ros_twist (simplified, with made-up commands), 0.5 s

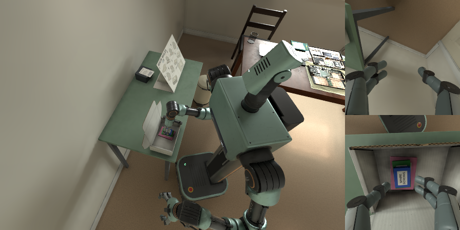R 319 -221 882, 9 2 -100, 44 90 6, 52, tips 0 -35 145, 12 34 146, -12 34 147. L 428 252 992, 42 -22 -88, 15 97 -17, 66, tips 0 42 146, 12 -41 147, -12 -41 146. Base. Camera 431 304 1906, -13 -52 -84, -98 18 5

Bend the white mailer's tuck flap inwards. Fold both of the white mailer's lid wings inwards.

right_twist: {linear: {x: -0.015, y: 0.004, z: 0.064}, angular: {x: 0.10, y: -0.05, z: 0.00}}
right_gripper: {position: 0.052}
right_thumb: {thumb_x: 0.000, thumb_y: 0.000, thumb_z: 0.000}
right_index: {index_x: 0.000, index_y: 0.000, index_z: 0.000}
right_middle: {middle_x: 0.000, middle_y: 0.000, middle_z: 0.000}
left_twist: {linear: {x: 0.000, y: 0.000, z: 0.000}, angular: {x: 0.00, y: 0.00, z: 0.00}}
left_gripper: {position: 0.066}
left_thumb: {thumb_x: 0.000, thumb_y: 0.000, thumb_z: 0.000}
left_index: {index_x: 0.000, index_y: 0.000, index_z: 0.000}
left_middle: {middle_x: 0.000, middle_y: 0.000, middle_z: 0.000}
cmd_vel: {linear: {x: 0.000, y: 0.000}, angular: {z: 0.000}}
